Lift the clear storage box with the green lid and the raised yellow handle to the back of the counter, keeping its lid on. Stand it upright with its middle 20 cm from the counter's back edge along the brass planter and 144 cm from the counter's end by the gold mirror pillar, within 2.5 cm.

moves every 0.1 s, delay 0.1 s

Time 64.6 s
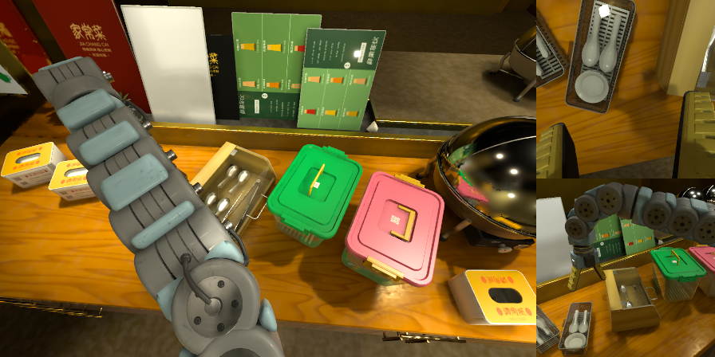C554 R405629353500600500600500492092e442560311 E505554

hold
E510497
E535490
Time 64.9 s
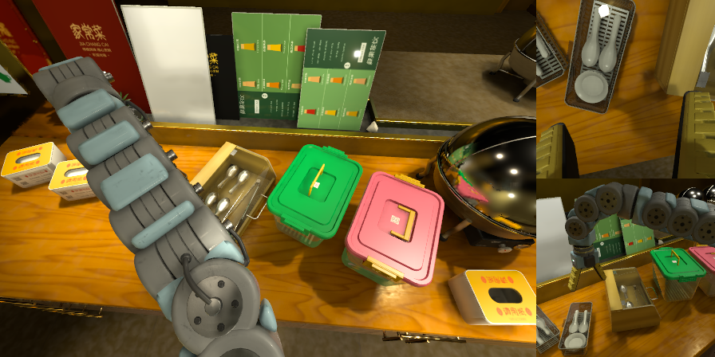C554 R405629354500600500600500492092e442560311 E505554

E567480
E592473
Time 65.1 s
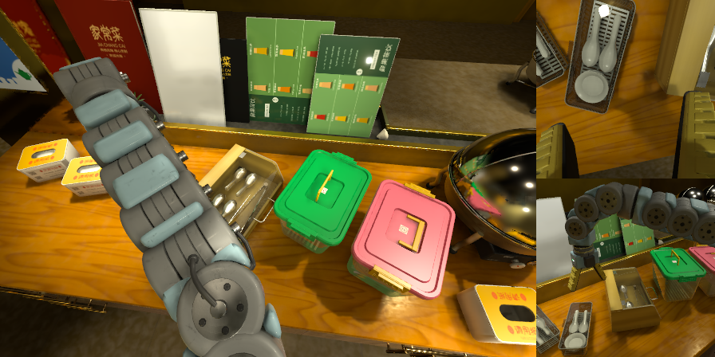C553 R415629360500600500599500484092e449561315 E509553

E600471
E587475
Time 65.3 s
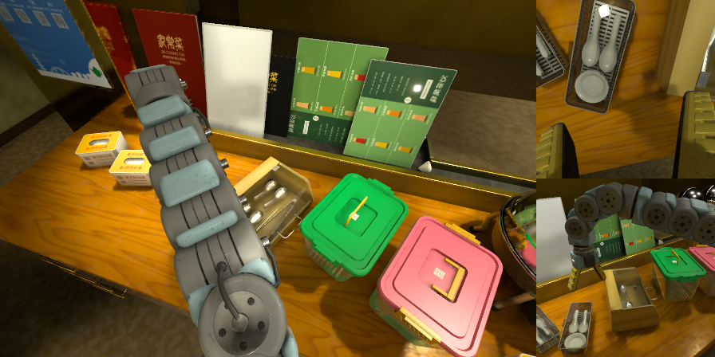C549 R444631374500600500593500464092e468562322 E521549

E557483
hold
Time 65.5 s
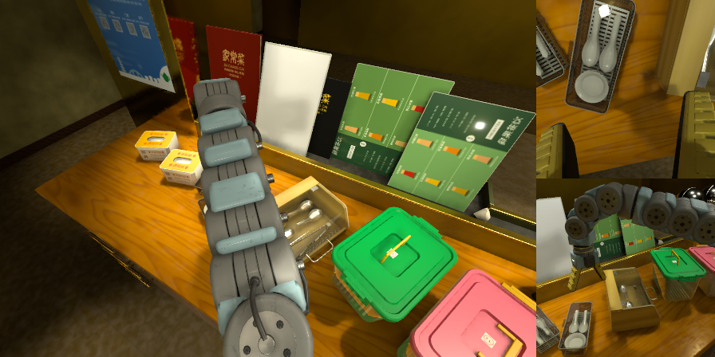C546 R473632381500600500585500447092e486563326 E532546

hold
hold
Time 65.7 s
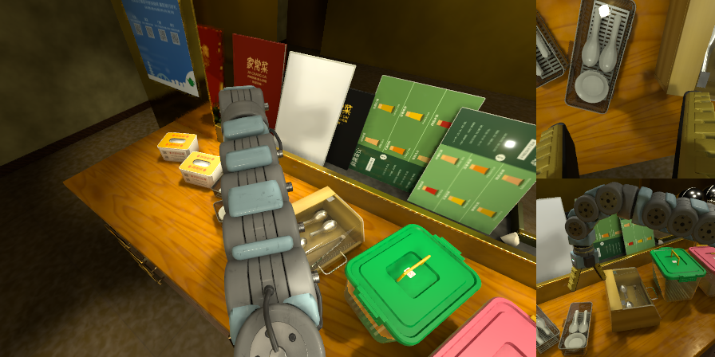C545 R482632382500600500581500442092e492563326 E536545

hold
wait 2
R511500498500501500460
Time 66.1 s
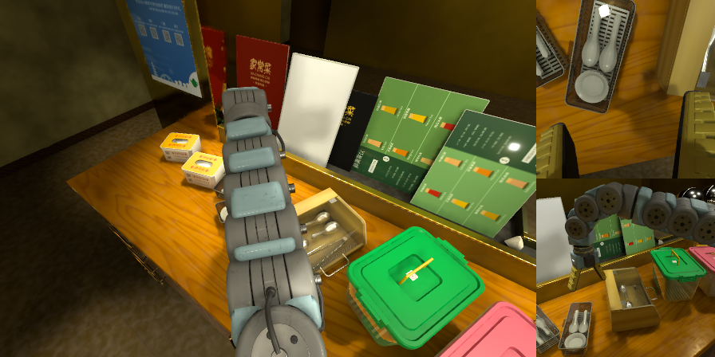C545 R483632382500600500581500442092e492563326 E536545

R524500496500502500500
R537500493499504499500
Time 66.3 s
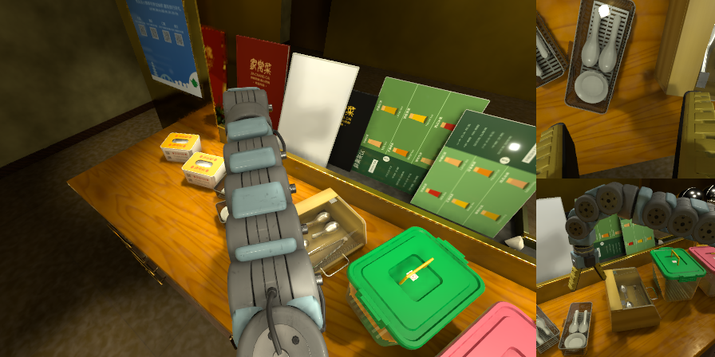C545 R486632382500600500581500441086e496563325 E536545

R543500491499504499500
R547500489499504499500
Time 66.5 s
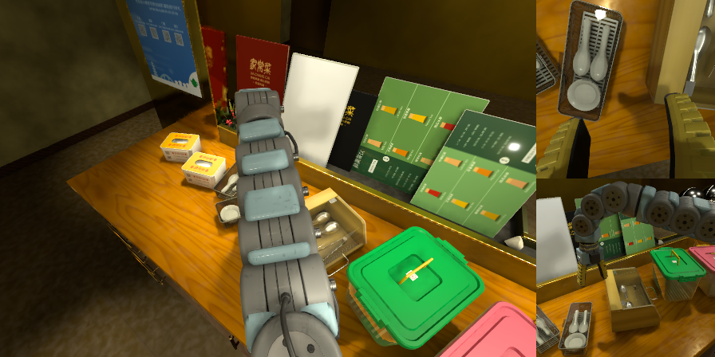C545 R492632380501600499579499439061e499563324 E536545

R549499487499505499500
R548498485499505499500
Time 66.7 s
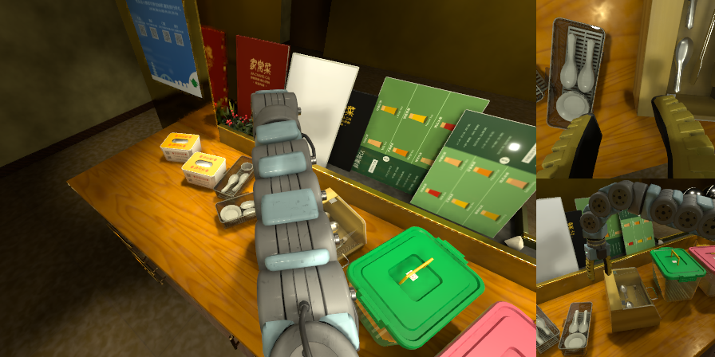C545 R503632378502600499577498437052e507563322 E536545

R547498483499505499500
R547498482499505500500
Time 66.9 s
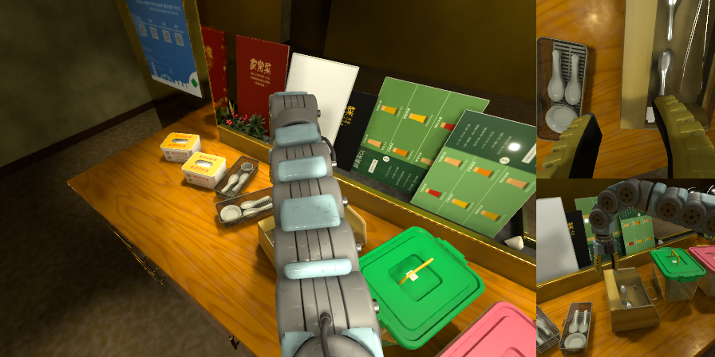C545 R516632374502600498574497433052e518562317 E536545

R546498480499505500500
R546498478499505499500
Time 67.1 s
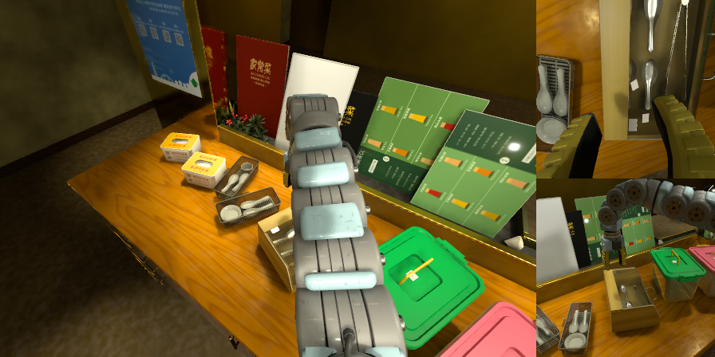C545 R524631371502600497572497431052e522562316 E536545

R544498477499504499500
R544498476499504499500
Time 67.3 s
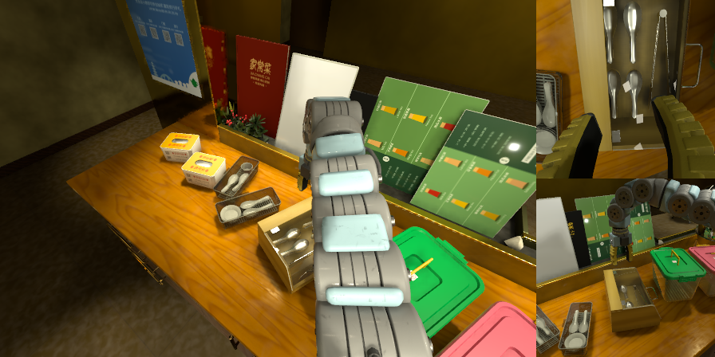C545 R534631366503600497569496428052e529562311 E536545

R543498474498505499500
R543498471498505500500
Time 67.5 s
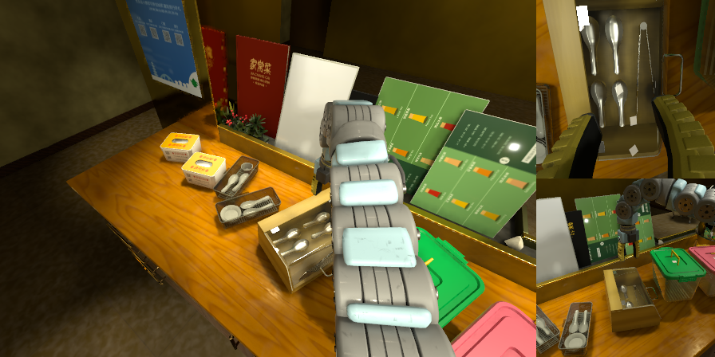C545 R544630361504600497567495426052e536562306 E536545

R541499471499505500500
R540500469499505499500
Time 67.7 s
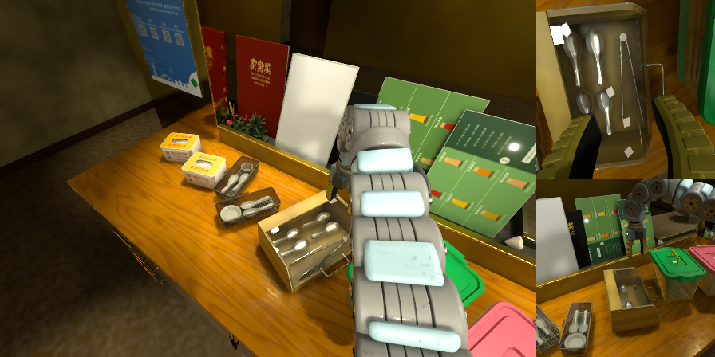C545 R556630353504600495563494423052e546563299 E536545

R539500469499505499500
R538502468499505499500
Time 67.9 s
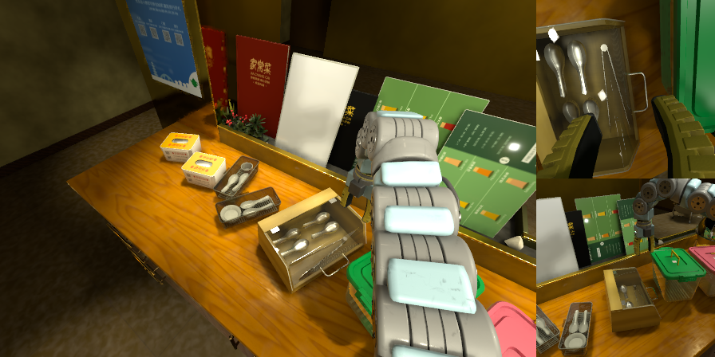C545 R563630348504600495561493421052e549563296 E536545

R537503466499505499500e522499475
R535505465498504500500
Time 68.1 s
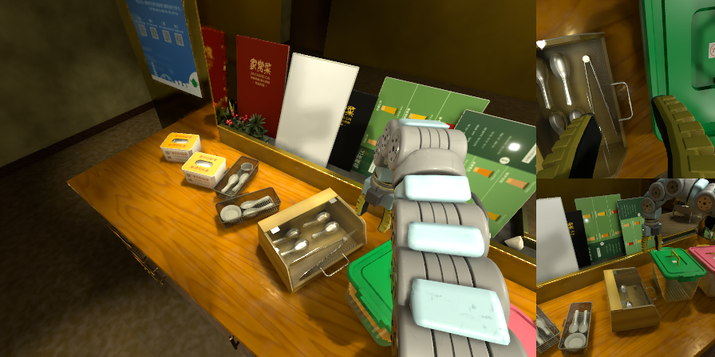C545 R572630341505600494558492419052e554564290 E536545

R534506465499504500500
R528507468499504500500
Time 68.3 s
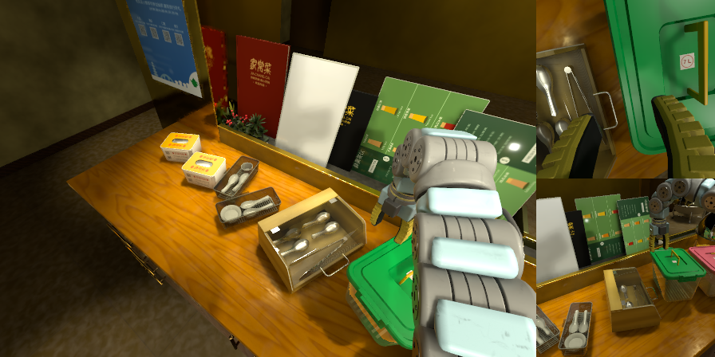C545 R580631333505600492555491417052e559563284 E536545

R522507473499504499500
R516504482
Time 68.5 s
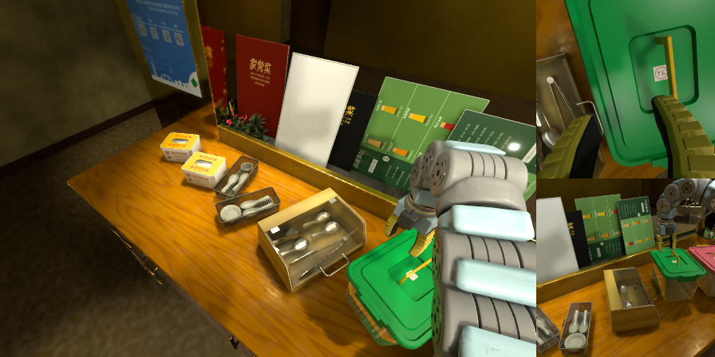C545 R586633325505600492552491415052e563564278 E536545

R509503487499501500500
R504502494
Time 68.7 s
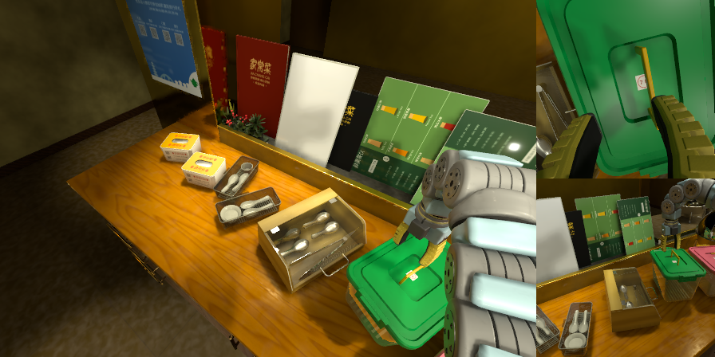C545 R591634320505599491551490414052e565565273 E536545

R502501498500501500500
hold
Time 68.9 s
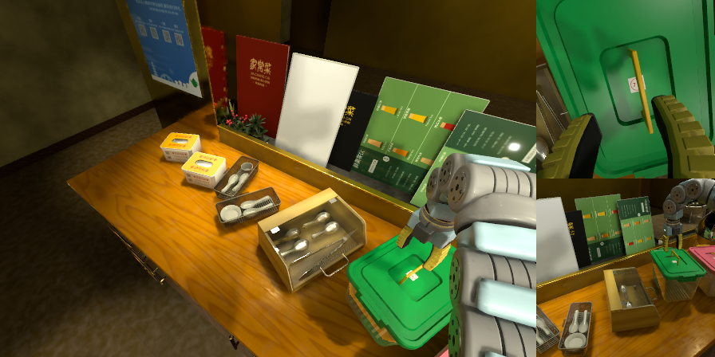C545 R591634319505599491550490414052e566565273 E536545

Re499513501
hold
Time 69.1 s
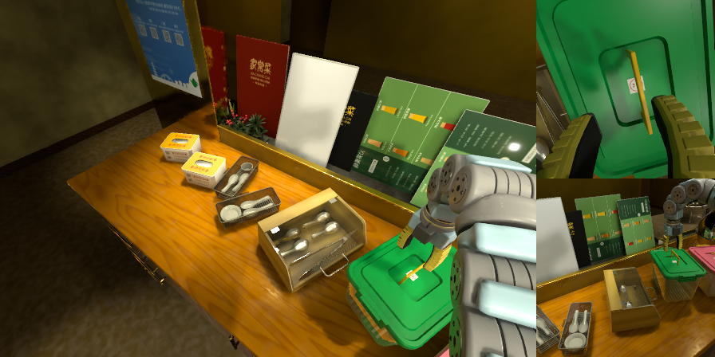C545 R591634319505599491550490414052e566566273 E536545

hold
hold
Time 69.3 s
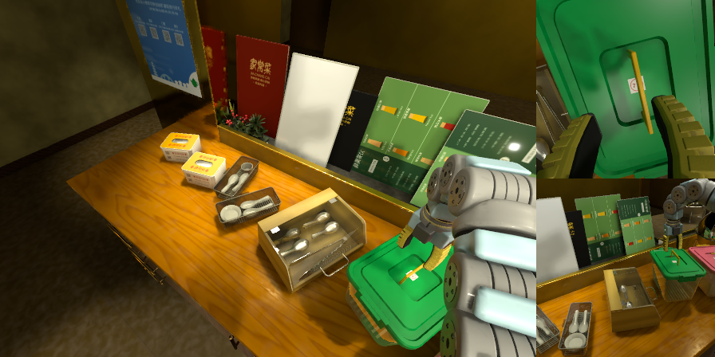C545 R591634319505599491550490414052e566569273 E536545

R502503494499500500500
R505506488498501500500
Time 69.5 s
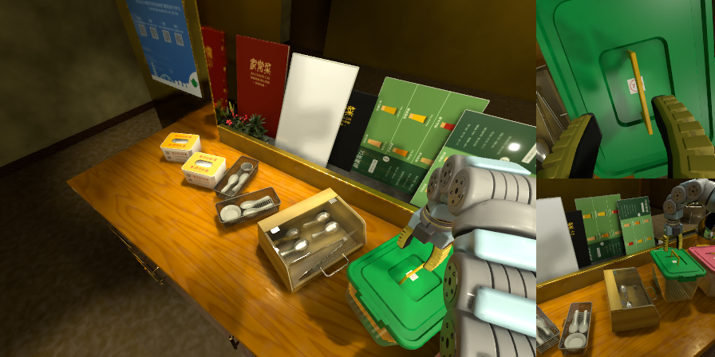C545 R591634319505599491550490414052e566569272 E536545

R507514486498501500500
R506521488498501500500
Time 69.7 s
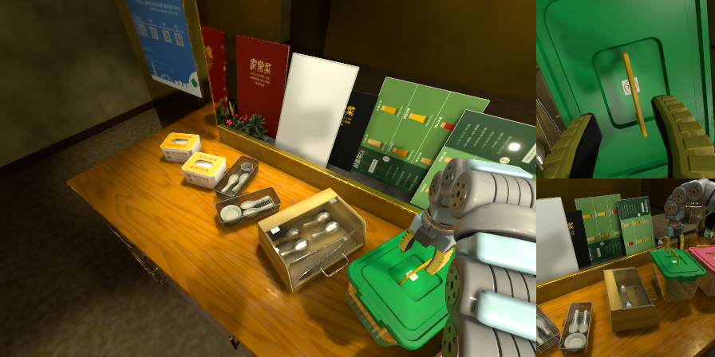C545 R593636316505599489549488414052e567570271 E536545

R504523493498501500500
R501519499
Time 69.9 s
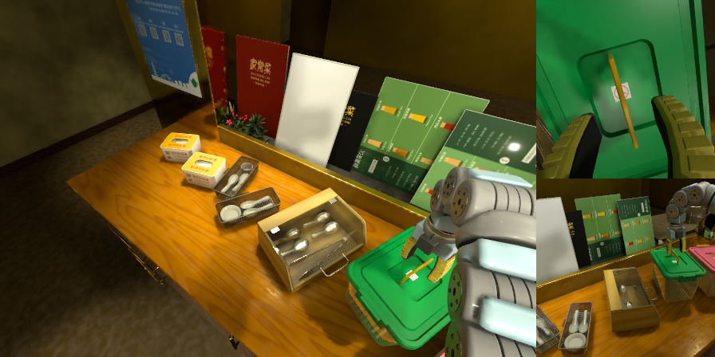C545 R594640314505599488548487413052e567571270 E536545

R499513501
R500509499
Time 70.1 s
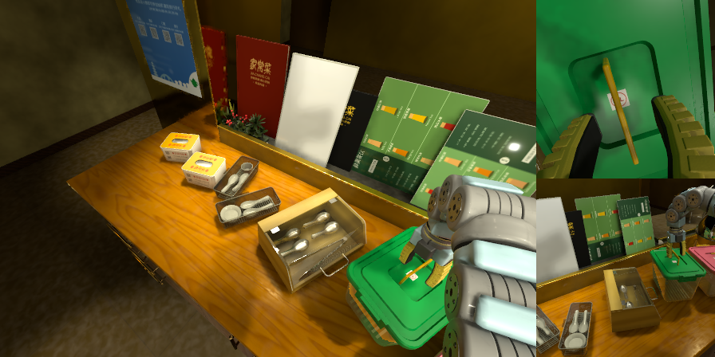C545 R594646314505599487548486413052e567574271 E536545

R501505500
Re497522500
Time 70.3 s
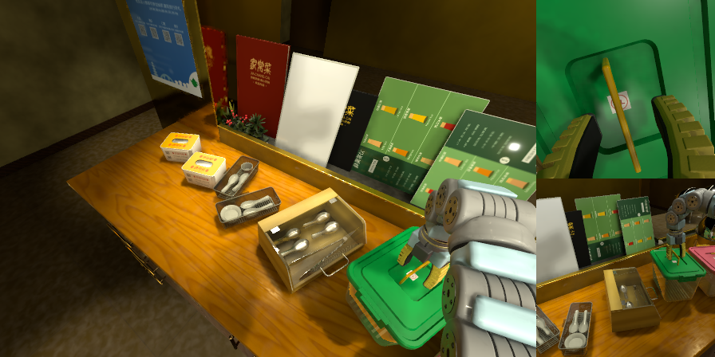C545 R594647313505599487548486413052e567574271 E536545

hold
R499500499500501500460
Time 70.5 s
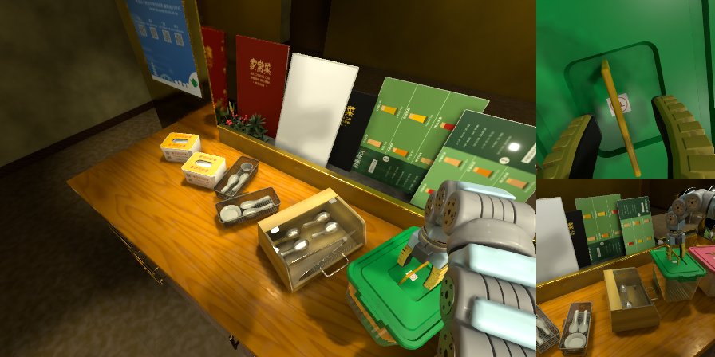C545 R594647314505599487548486414052e567577271 E536545

R501500500500501500460
R500500500500500500460
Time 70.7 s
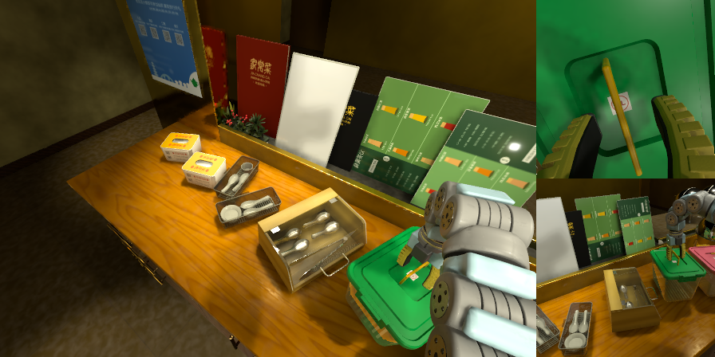C545 R594647313505599487548486413044e567579271 E536545

R499500500500500500464
hold
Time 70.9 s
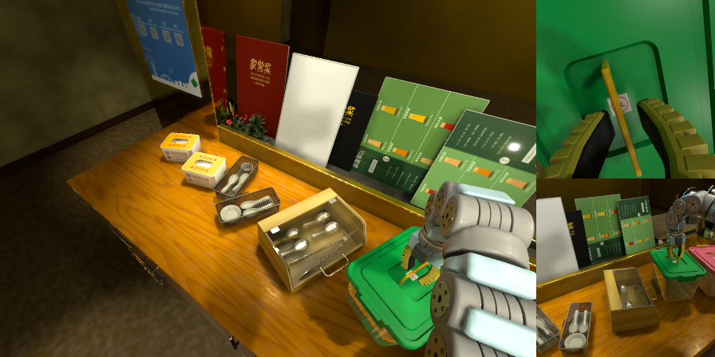C545 R594647313505599487548486413007e566580271 E536545

hold
hold
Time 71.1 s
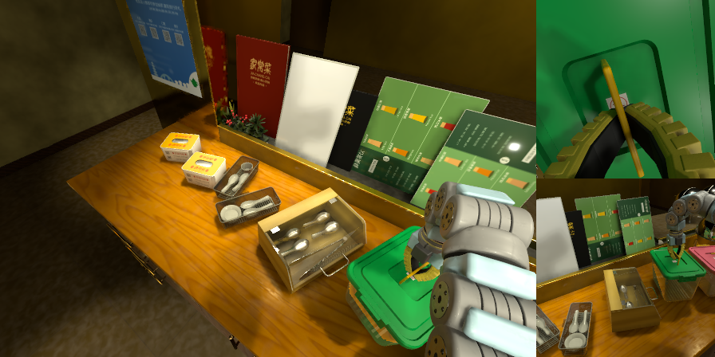C545 R594648313505599487548486413000e566580271 E536545

hold
hold
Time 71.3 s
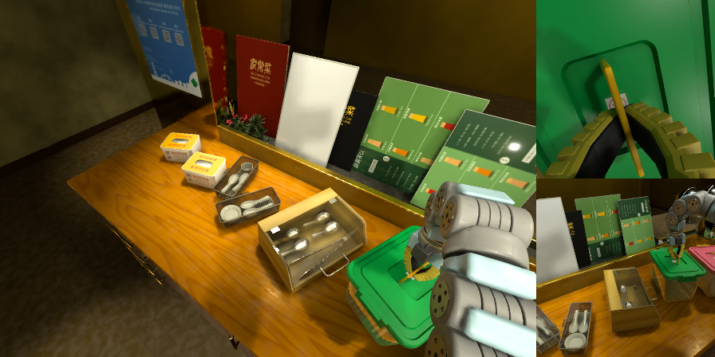C545 R594648313505599487548486413000e566580271 E536545

R500494501500499500500
R500488501501499501500
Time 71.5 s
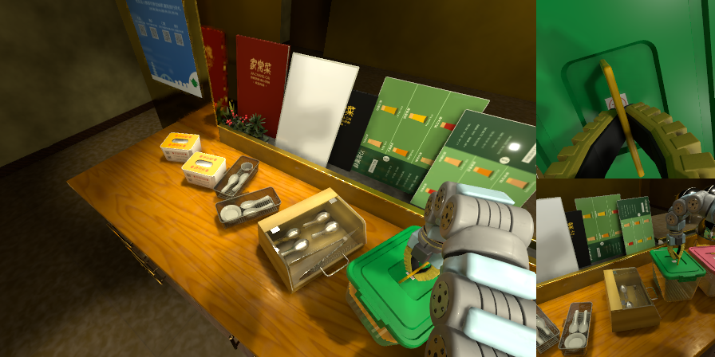C545 R594647313505599487548486413000e566579271 E536545

R501481501502500501500
R502476501503500501500
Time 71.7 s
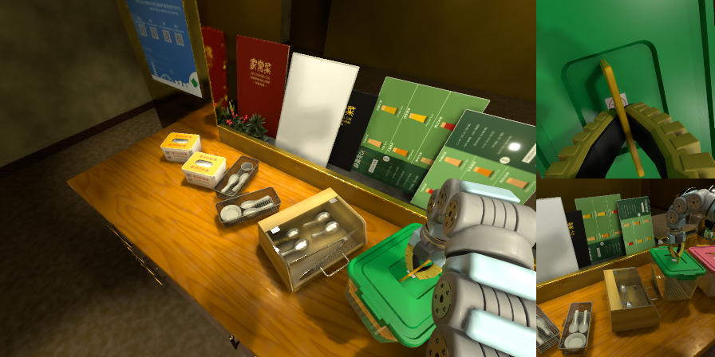C545 R594644314504599488548488413000e567579270 E536545

R509475508503500502500
R517477514504500503500
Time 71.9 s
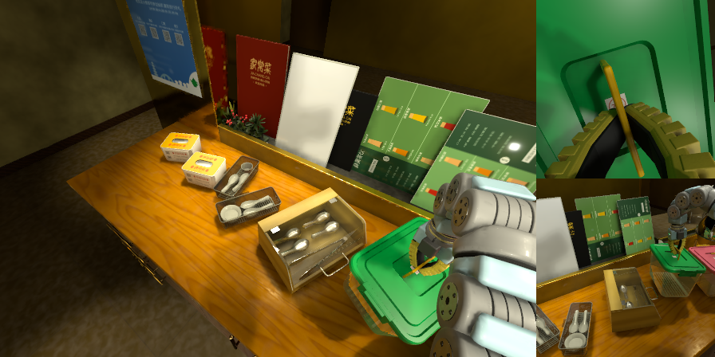C545 R596638315503600491549491413000e568576270 E536545

R523484520504501502500
R526494522504500502500
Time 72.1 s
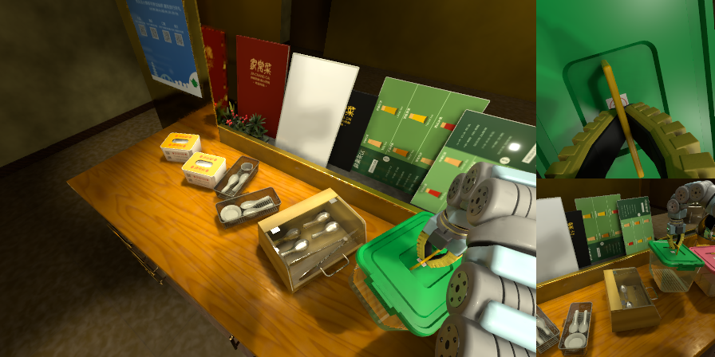C545 R601635319500600494548495413000e572574274 E536545

R524497522504500501500
R521498518504500500500
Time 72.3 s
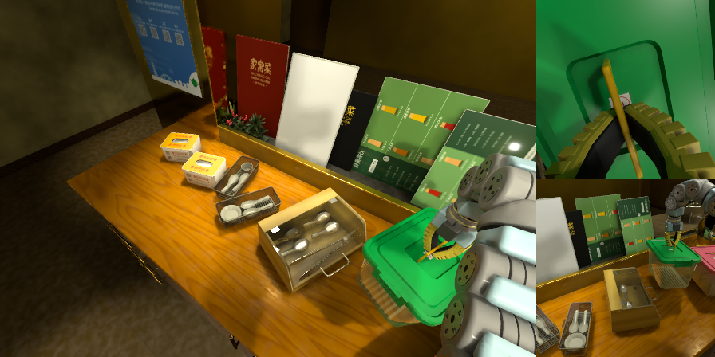C545 R606634324498600497548498413000e576571279 E536545

R518499515504500500500e506481514
R515503514503500501500
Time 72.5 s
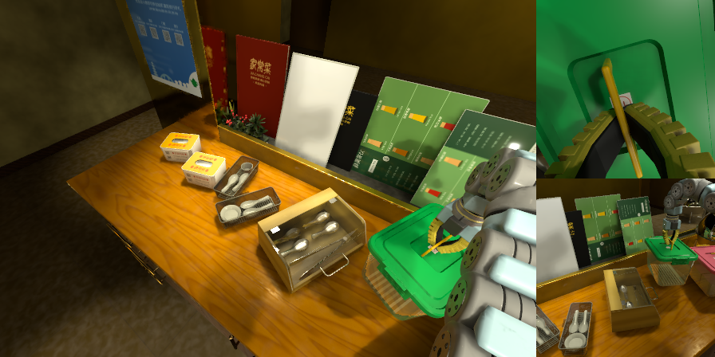C545 R609635326497600499549500413000e577569280 E536545

R514506512503500500500
R509511508502500500500
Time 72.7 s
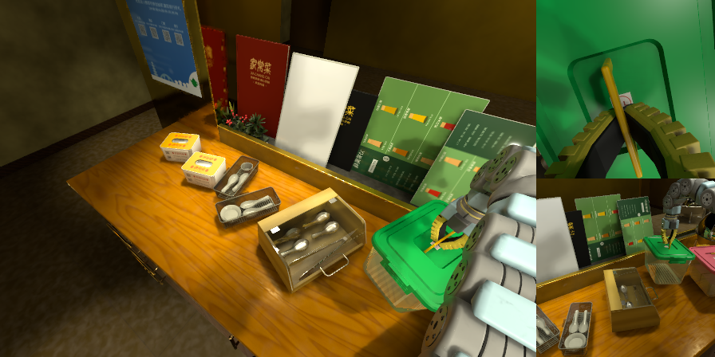C545 R613636330496600502548504413000e578567285 E536545

R506510504502500500500
R503506503
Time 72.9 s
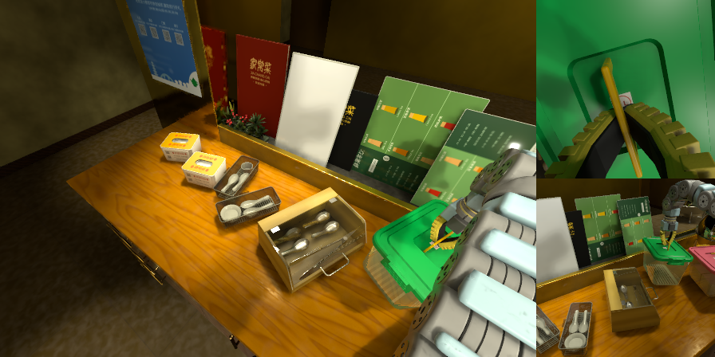C545 R614639331496600503548505413000e578569287 E536545

R502503500
hold
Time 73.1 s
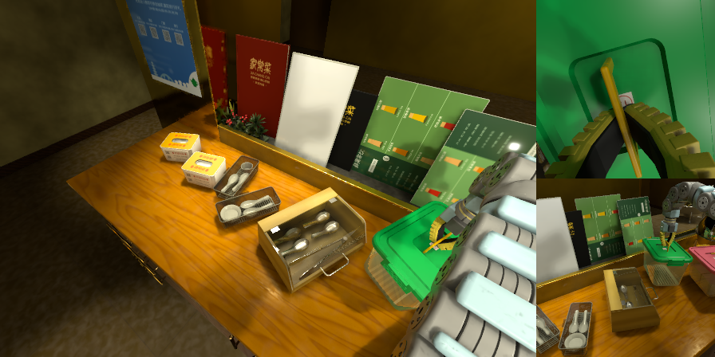C545 R614640331496600504548505413000e578570287 E536545

R500498500
hold
